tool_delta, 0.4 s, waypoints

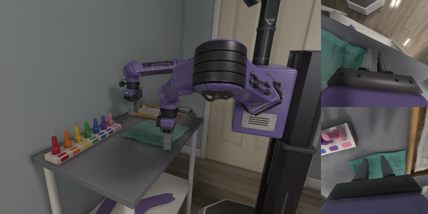R -133 303 899, 0 100 1, 49 -1 87, 36. L 36 357 652, 0 100 0, -21 0 -98, 22. Base. Camera 390, 1 29 96, 100 -2 0

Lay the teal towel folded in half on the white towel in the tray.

R470501507500500500500 L501503464499500500500
